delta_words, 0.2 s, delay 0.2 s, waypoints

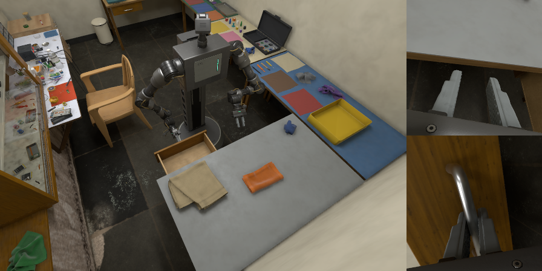R -182 1388 863, 46 37 -81, -18 93 32, 12. L 306 1222 933, 21 58 -79, -94 -9 -32, 34. Base. Camera 2038, 1 83 56, 100 -1 0

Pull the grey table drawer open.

R left 10 away 14 tipaway 0 close 12 L up 1 away 1 tipaway 0 B500500500
